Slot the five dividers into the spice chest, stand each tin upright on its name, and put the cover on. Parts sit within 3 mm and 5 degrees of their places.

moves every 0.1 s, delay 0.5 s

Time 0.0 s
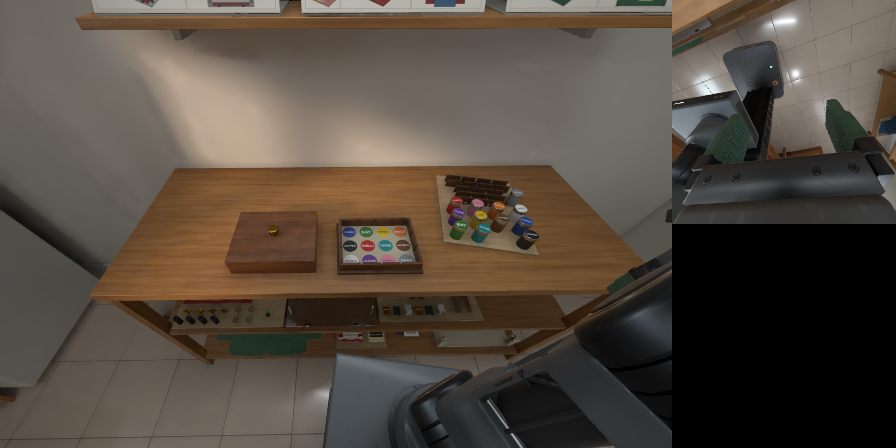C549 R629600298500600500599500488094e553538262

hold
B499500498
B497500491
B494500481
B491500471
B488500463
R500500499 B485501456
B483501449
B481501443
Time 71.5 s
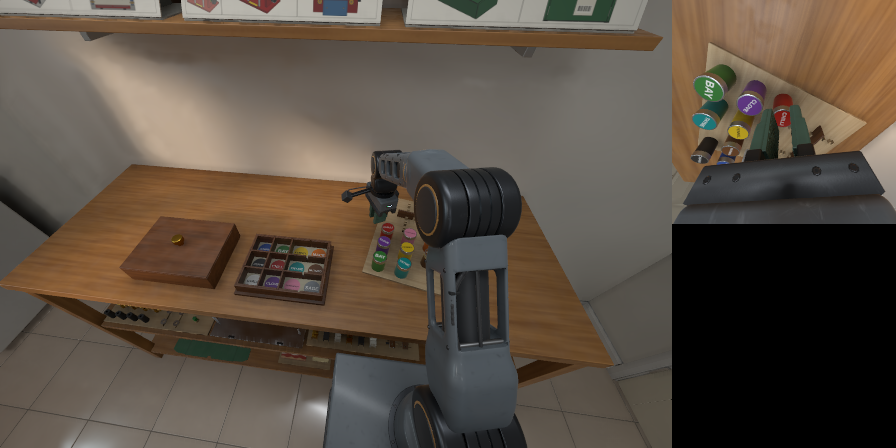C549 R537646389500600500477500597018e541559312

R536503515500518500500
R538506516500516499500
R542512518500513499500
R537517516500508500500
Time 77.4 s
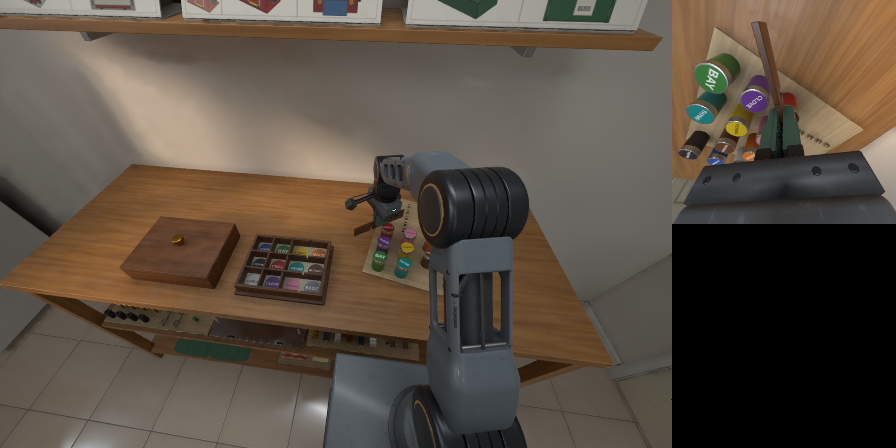C549 R530647382501600500449500586004e537555307

R471497485500482500500
R471497485500482500500
R470498485500482500500
R470499486500483501500
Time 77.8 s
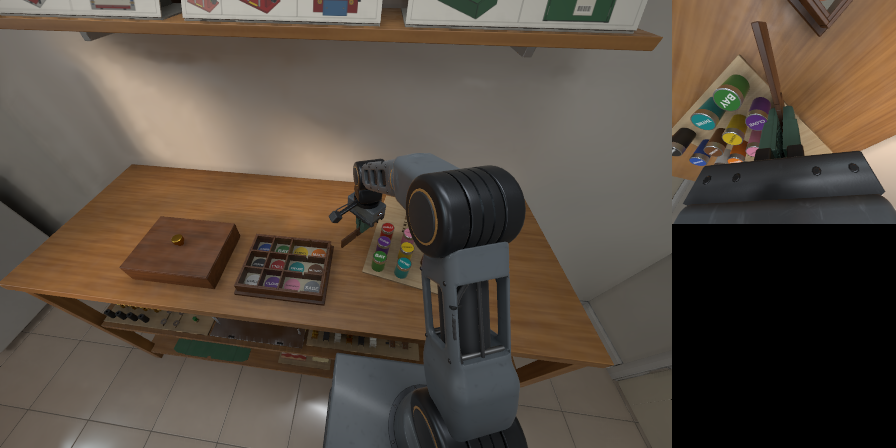C549 R516646375500600501427500569004e533553302

R470500485499483501500
R469501484499482500500
R466504483500483500500
R463512482500489500500
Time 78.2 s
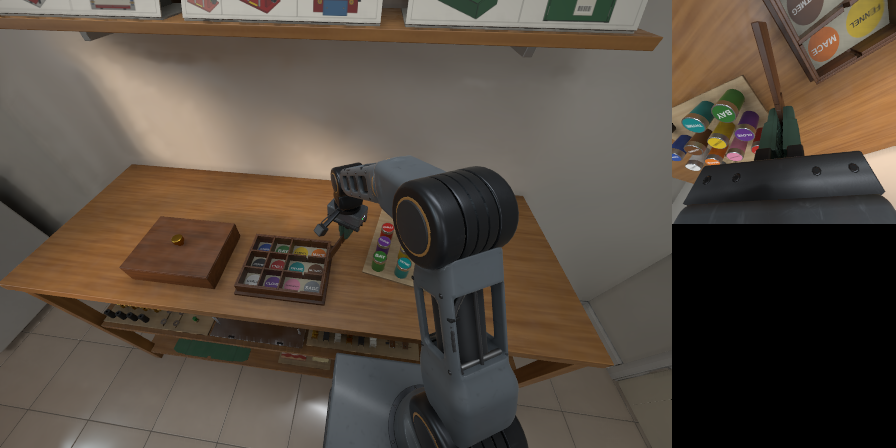C549 R503645369501600500411500546004e528551299

R465519482500494500500
R476522488
R490521494
R498513499
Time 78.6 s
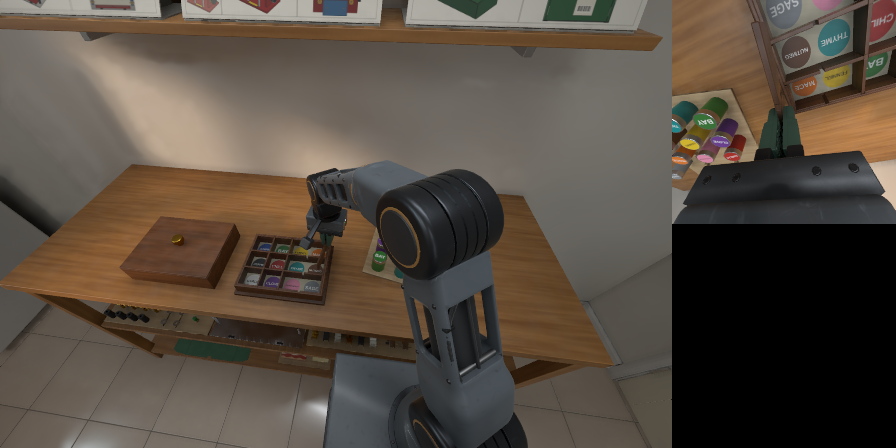C549 R489645362500600500402500521004e523551296

R500505500
R500500500
hold
hold
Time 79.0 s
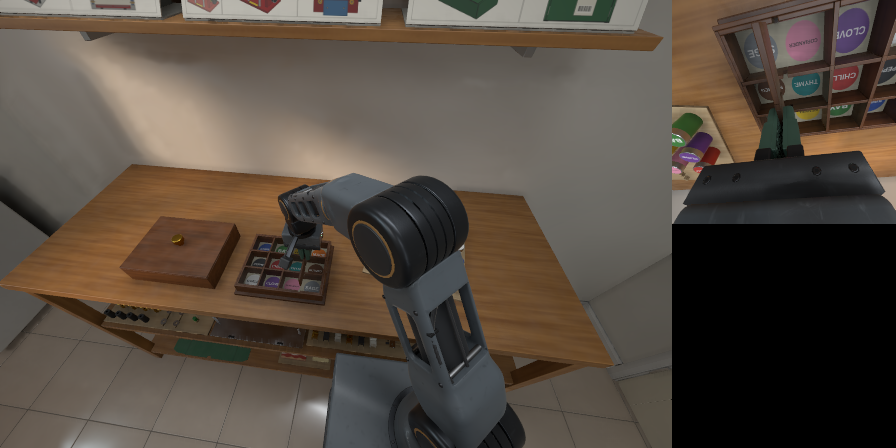C549 R477654355501600500401501512004e516555298

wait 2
R499502501500500501500
R498505502
R499506501
R500505499
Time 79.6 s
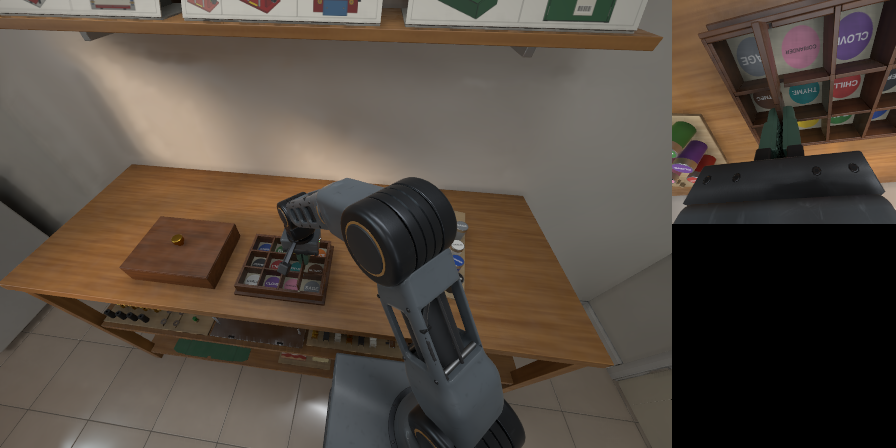C549 R476656355500600500401500513004e516555298

R501503499
R501502501
hold
R499501501
hold
